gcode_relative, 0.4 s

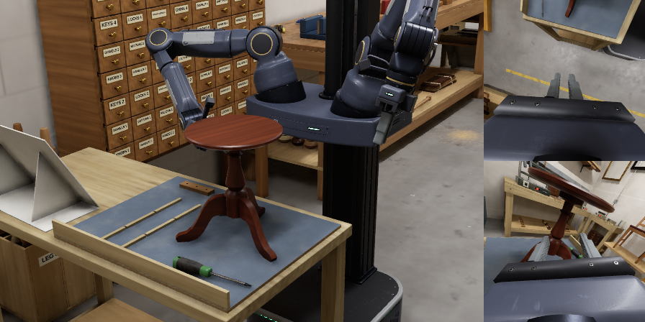R 450 -89 225, 53 85 0, 76 -47 46, 60. L 462 413 347, 23 -19 -95, -96 -18 -20, 16. Base. Camera 1725 1027 848, -72 -58 -37, -62 79 -3

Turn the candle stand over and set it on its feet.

T1 G91 G1 X-1.9 Y-3.3 Z-0.6 A-0.7 B-0.6 C-0.3 S60.3
